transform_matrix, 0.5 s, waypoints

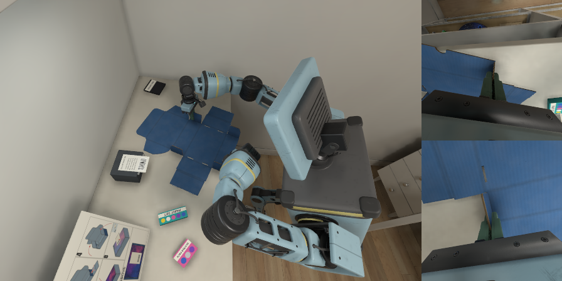R 644 -255 31, -19 2 -98, 10 100 0, 3. L 409 -4 36, 34 -4 -94, 10 100 0, 2. Base. Camera 447 406 863, 6 -55 -83, -96 -27 11
right matrix: -0.978 0.095 -0.185 0.644 0.093 0.995 0.022 -0.255 0.186 0.004 -0.982 0.031; gripper: 0.003
left matrix: -0.935 0.099 0.341 0.409 0.091 0.995 -0.038 -0.004 -0.343 -0.004 -0.939 0.036; gripper: 0.002
base: 0.000 0.000 0.000

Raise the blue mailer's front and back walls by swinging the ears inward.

right matrix: -0.918 0.098 0.383 0.620 0.087 0.995 -0.048 -0.255 -0.386 -0.010 -0.922 0.053; gripper: 0.000
left matrix: -0.969 0.100 -0.225 0.437 0.097 0.995 0.025 -0.007 0.227 0.002 -0.974 0.059; gripper: 0.000
